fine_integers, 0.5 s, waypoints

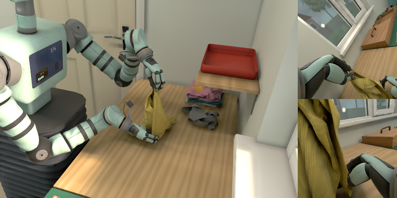R 522 62 54, 62 58 -53, 68 -73 0, 12, tips 13 27 104, 18 52 105, 4 51 105. L 511 80 271, 18 -10 -98, -86 47 -21, 0, tips 16 -35 104, 20 -47 105, 4 -46 105. Base. Camera 726 -720 723, -25 82 -52, 95 30 2
52164,6160,5430,-22998,-9085,-12739,1164,1301,2716,10439,1765,5189,10509,358,5091,10537,51125,8038,27115,-15385,26013,-2755,0,1643,-3491,10373,2011,-4680,10526,416,-4641,10476,0,0,0

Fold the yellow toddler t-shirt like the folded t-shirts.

52016,6291,5470,-22996,-9086,-12742,0,1310,3443,10440,1765,4358,10517,358,4171,10548,51125,8051,27122,-15384,26019,-2737,0,1539,-5436,9443,1681,-3225,9835,421,-4048,10189,1,1,-2
